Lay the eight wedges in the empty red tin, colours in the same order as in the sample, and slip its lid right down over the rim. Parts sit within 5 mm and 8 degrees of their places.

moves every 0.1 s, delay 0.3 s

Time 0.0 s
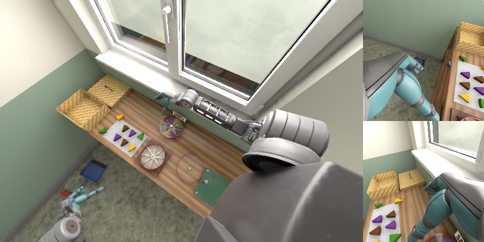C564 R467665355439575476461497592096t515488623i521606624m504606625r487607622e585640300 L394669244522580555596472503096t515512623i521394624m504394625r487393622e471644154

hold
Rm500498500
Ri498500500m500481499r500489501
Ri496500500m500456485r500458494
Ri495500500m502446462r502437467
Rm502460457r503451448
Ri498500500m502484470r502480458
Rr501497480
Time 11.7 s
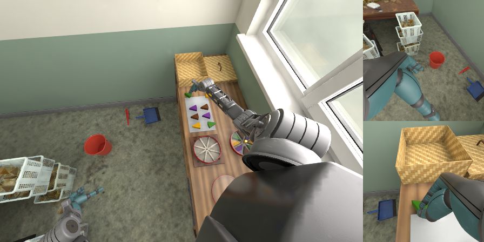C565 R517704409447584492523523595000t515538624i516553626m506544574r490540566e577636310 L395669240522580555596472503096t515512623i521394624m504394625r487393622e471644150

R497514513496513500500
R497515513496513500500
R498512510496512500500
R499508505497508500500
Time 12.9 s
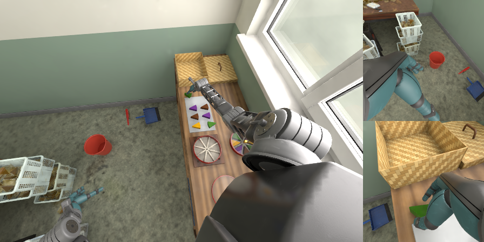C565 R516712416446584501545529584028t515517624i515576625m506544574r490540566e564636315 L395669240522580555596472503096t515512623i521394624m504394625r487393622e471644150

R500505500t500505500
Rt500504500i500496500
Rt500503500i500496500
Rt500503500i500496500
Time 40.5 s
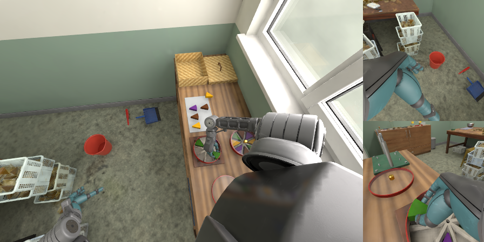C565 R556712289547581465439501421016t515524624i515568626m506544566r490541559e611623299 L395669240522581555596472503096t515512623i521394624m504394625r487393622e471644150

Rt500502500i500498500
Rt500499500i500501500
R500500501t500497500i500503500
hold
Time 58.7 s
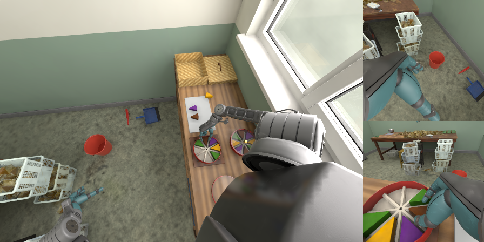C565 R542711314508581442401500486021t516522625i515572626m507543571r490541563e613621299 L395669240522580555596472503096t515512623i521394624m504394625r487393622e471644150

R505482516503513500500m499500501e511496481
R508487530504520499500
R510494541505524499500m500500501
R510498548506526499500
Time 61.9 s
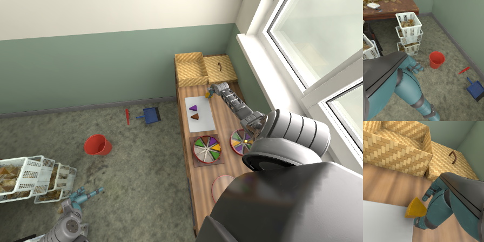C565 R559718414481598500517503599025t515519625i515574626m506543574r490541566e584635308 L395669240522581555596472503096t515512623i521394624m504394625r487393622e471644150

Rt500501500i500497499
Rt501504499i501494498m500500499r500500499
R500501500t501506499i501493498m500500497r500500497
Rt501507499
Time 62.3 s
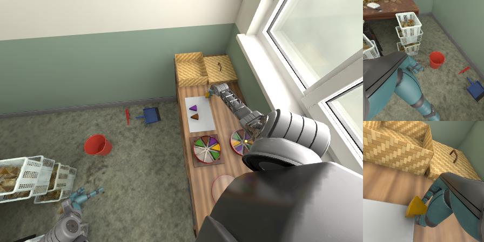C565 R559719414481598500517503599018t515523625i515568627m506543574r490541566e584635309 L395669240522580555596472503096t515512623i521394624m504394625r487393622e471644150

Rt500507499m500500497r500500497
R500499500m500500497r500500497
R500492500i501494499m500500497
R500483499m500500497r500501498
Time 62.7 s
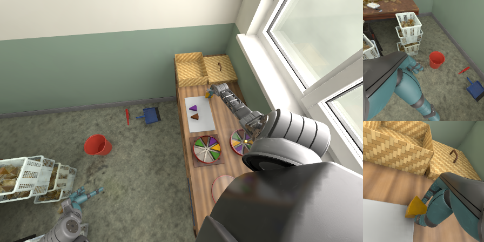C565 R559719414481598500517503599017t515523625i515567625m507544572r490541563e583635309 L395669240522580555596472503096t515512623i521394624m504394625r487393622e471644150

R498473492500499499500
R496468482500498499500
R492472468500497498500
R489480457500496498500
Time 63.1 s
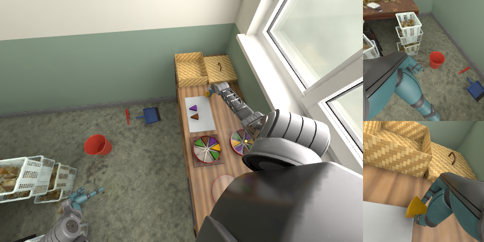C565 R559714413481598500517503599017t515524625i515567626m507544568r490541560e585635308 L395669240522580555596472503096t515512623i521394624m504394625r487393622e471644150

R486490449499496498500
R486497446499496498500
R485500446500496498500
R485501446500496498500e508501458
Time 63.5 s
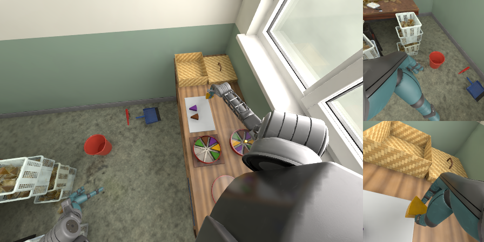C565 R554704396484599500512502599017t515524625i515567626m507544567r490542560e595637291 L395669240522580555596472503096t515512623i521394624m504394625r487393622e471644150

R485501447500496497500e509498461
R486500447500496497500e518490469
R486500447500496498500e525484477
R487500447500497498500e526481482
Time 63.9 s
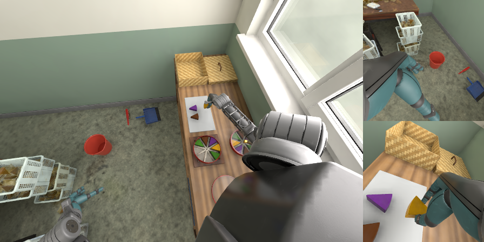C565 R549704374488599499506502600017t515524625i515567626m507544567r490542560e599638273 L395669240522580555596472503096t515512623i521394624m504394625r487393622e471644150

R486500447500497498500e525481488
R485500446500496498500e522482489
R485500447500495498500e519484491
R486501446500496498500e512487486
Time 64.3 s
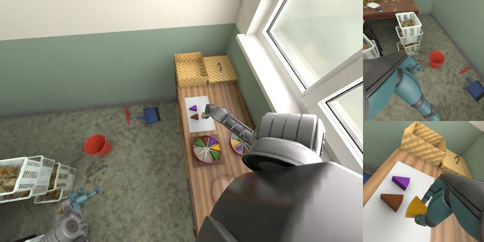C565 R544703355491600499502501600017t515524625i515567626m507544567r490542560e606633266 L395669240522580555596472503096t515512623i521394624m504394625r487393622e471644150

R486501446500496497500e510488489
R485501446500496497500e509489494
R486500447500496498500e508491495
R486500447500496498500e506494496
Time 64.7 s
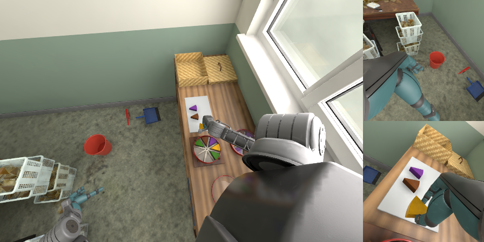C565 R538703330495600499496500600017t515524625i515567626m507544567r490542560e614625259 L395669240522580555596472503096t515512623i521394624m504394625r487393622e471644150

R486500447500496498500e503496496
R487500452500496498500e499498493
R490500464500497498500e499500498
R493501476500498498500e500502507
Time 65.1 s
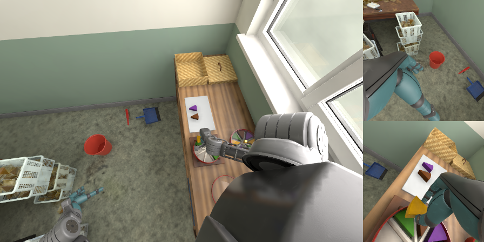C565 R533703310498600500491500600017t515524625i515567626m507544567r490542560e617623258 L395669240522581555596472503096t515512623i521394624m504394625r487393622e471644150

R497500489t501507498m500501499r500500499e501501510
R499500497500499500500e501500505
hold
hold
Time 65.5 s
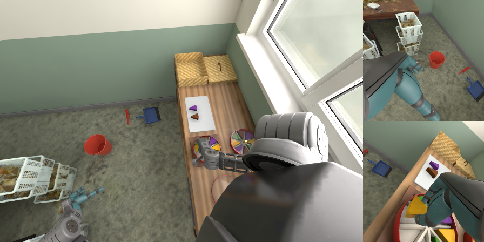C565 R529703297501600500488500599017t515524625i515567626m507544567r490542559e617623259 L395669240522580555596472503096t515512623i521394624m504394625r487393622e471644150

R500508501499500501500
R501517501499501502500
R501520501
R500517500500500501500
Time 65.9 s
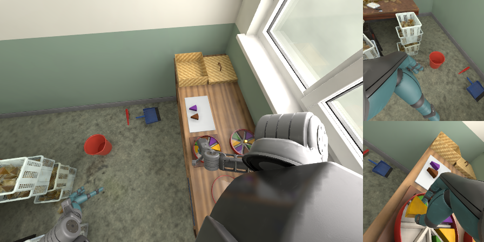C565 R529704297500600500487500599017t515524624i515567626m507545566r490542559e617623259 L395669240522580555596472503096t515512623i521394624m504394625r487393622e471644150

R500514500
R500512500
R500509500
R500506500t501505500i500495499
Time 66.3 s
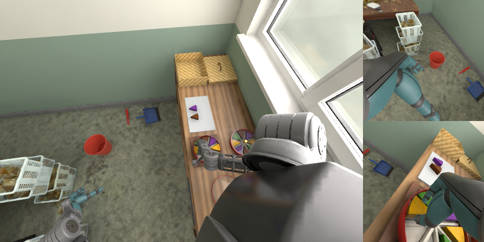C565 R529712297498600500487500599017t515524624i515567626m507545566r490542559e615625259 L395669240522580555596472503096t515512623i521394624m504394625r487393622e471644150

R500503500t500502500i500498500
Rt500499500i500501500
Rt500497500i500504500
hold
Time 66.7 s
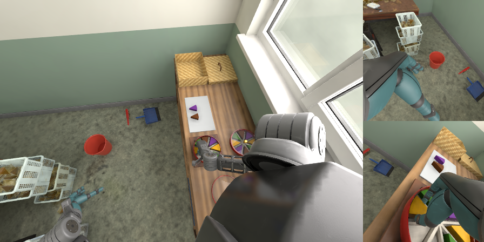C565 R530715297498600500487500599017t515524624i515567626m507545566r490542559e614626259 L395669240522580555596472503096t515512623i521394624m504394625r487393622e471644150

hold
Rt500501499i500502500
hold
Ri500502500
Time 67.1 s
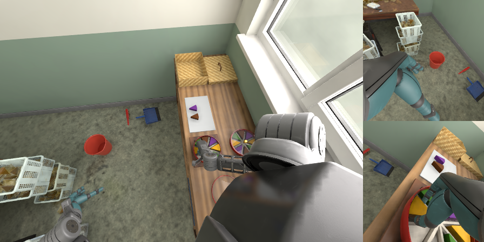C565 R529715297498600500488500599021t515521625i515569626m507545566r490542559e614626258 L395669240522580555596472503096t515512623i521394624m504394625r487393622e471644150

Rt500501500
hold
hold
R500494500
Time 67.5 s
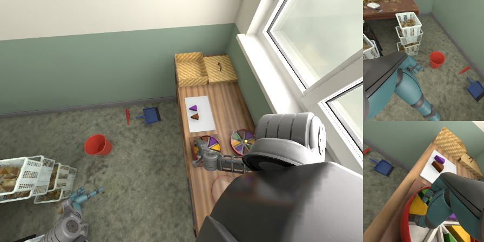C565 R530715297498600500488500599021t515522624i515571625m507545566r490542559e614626258 L395669240522580555596472503096t515512623i521394624m504394625r487393622e471644150

R500486501t500496500i501508500m500500502r500500502
R500480507500500503500t500495500i500506500m500499504r500499504e509492506
R500479516499500505500m500499505r500499505e512490512
R501485531499500507500i499500500m500499505r500499504e512491521
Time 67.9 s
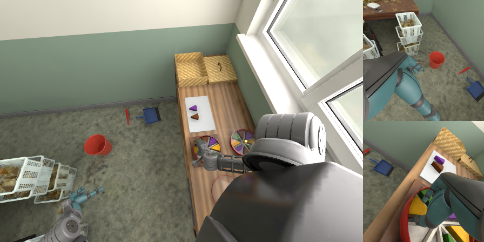C565 R530712297498600500488500599022t515522624i515573626m507545567r490542559e615625258 L395669240522580555596472503096t515512623i521394624m504394625r487393622e471644150

R500493544499500509500t500499501r500500503e509493527
R500498553499500511500i500499500e507495533
R500499556499500511500m499500501e505495534
R500500557499500510500e503495535
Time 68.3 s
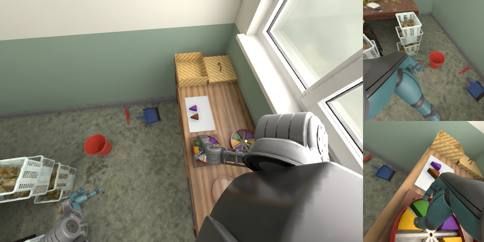C565 R529706305491600499487500599027t515518624i515577626m507543573r490540564e618622263 L395669240522580555596472503096t515512623i521394624m504394625r487393622e471644150

R500500557499500510500e501494535
R500500557499500511500e500494535
R500500557499500511500
R500500556499500510500
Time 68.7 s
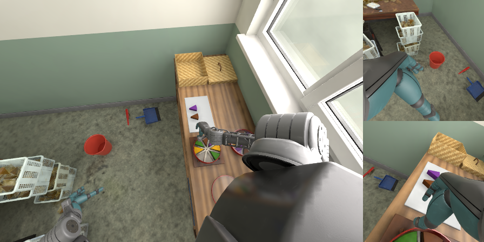C565 R528706328476597497487500599027t515517625i515576626m506543574r490541565e620620277 L395669240522580555596472503096t515512623i521394624m504394625r487393622e471644150

R499500556499500510500
R499502556499500510500
R500504556499500511500
R500508554499499511500
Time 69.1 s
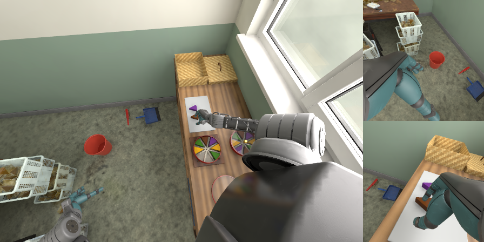C565 R527706354460592494487500599027t515517625i515576626m506543574r490541565e618617295 L395669240522580555596472503096t515512623i521394624m504394625r487393622e471644150

R500512550499499510500
R500512539499500508500
R500510525499501506500
R501507511500500504500
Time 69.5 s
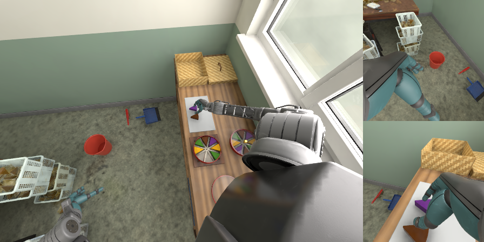C565 R526709376447584492486500599027t515517625i515576626m506543574r490541565e611616309 L395669240522580555596472503096t515512623i521394624m504394625r487393622e471644150

hold
R500501500500500500500
hold
hold
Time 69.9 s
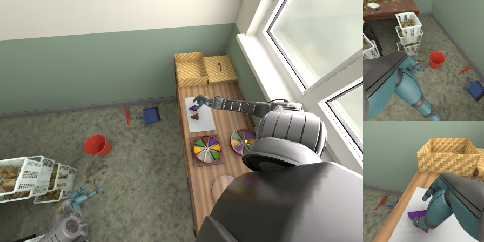C565 R526712383441581492486500599027t515517625i515576626m506543574r490541565e607617313 L395669240522581555596472503096t515512623i521394624m504394625r487393622e471644150

R499505497
R499511494
R499513494
R499511498
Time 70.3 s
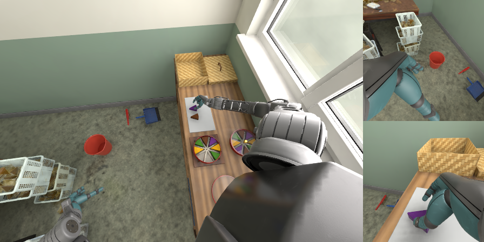C565 R526713383442581492486500599027t515517625i515576626m506543574r490541565e607618313 L395669240522580555596472503096t515512623i521394624m504394625r487393622e471644150

R500508500
R500506500t500506500i500495500
R501505500
Rt500505500i500495500
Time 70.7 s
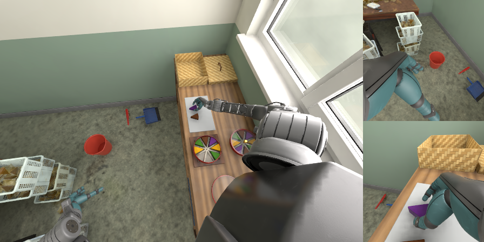C565 R526717381442581492486500599027t515517625i515576626m506543574r490541565e604621312 L395669240522580555596472503096t515512623i521394624m504394625r487393622e471644150

R500501501t500505500i500494500
Rt500505500i500494500
Rt500501499i500498499
Rt500505498i500495498m500500499r500500499
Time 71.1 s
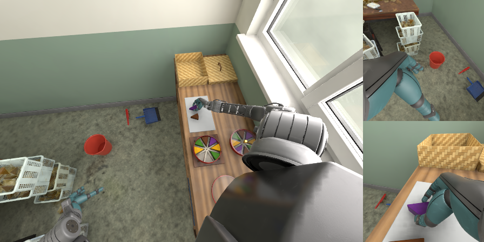C565 R526719381442581492486500599019t515523625i515571626m506543574r490541565e604622311 L395669240522580555596472503096t515512623i521394624m504394625r487393622e471644150

R500499500m501500497r500500497
R500492500t500506499i500495499
R500483500500499500500m500500497r500500497
R501473498500491500500m500500497r500500497
R500468493501481500500i501494499m500500497
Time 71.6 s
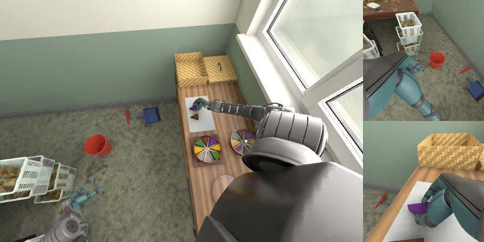C565 R526718381442581492486500599017t515524624i515569625m506543572r490541563e604621312 L395669240522580555596472503096t515512623i521394624m504394625r487393622e471644150

R500472486501473500500r500501498
R500481478500468500500m500501498e496456537
R500491474499466499500e488468531
R501496473499466499500e484480525
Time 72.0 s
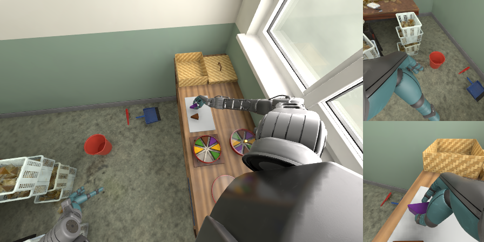C565 R526707379444581483469499595016t515525624i515569625m507543568r490541560e609606322 L395669240522580555596472503096t515512623i521394624m504394625r487393622e471644150

R501499473500466500500e483489519
R501500472500466500500
R500500472500466500500
R500500472500466499500
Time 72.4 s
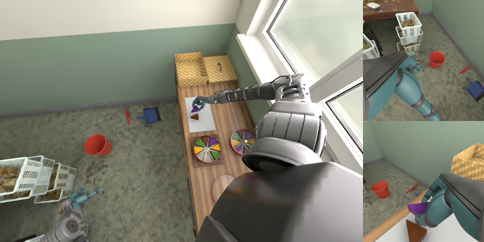C565 R527704369456581461434500575017t515525624i515569625m507544567r490542559e605598330 L395669240522580555596472503096t515512623i521394624m504394625r487393622e471644150

R500501471500466499500
R499500471500466499500
R498500471499466500500
R499500471499466500500
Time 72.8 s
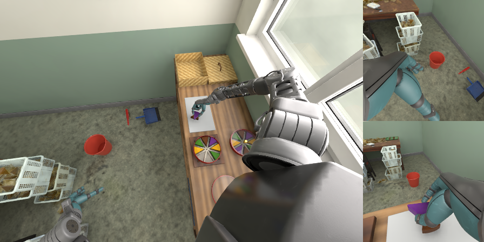C565 R528704355482581445405500530017t515525624i515569625m507544567r490542559e597598336 L395669240522581555596472503096t515512623i521394624m504394625r487393622e471644150

R499500469500466500500
R499500469500466499500
R499500469500467499500
R499500469500467500500
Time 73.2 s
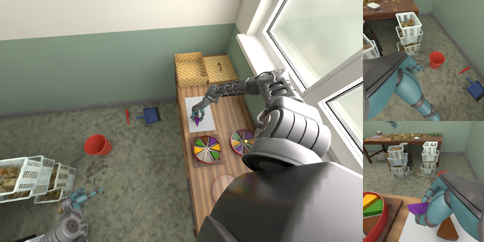C565 R529704343510581442402500482017t515525624i515569625m507544567r490542559e591602337 L395669240522581555596472503096t515512623i521394624m504394625r487393622e471644150

R500500469500466500500
R499500468500466500500
R499500467500466499500
R500500467500466499500
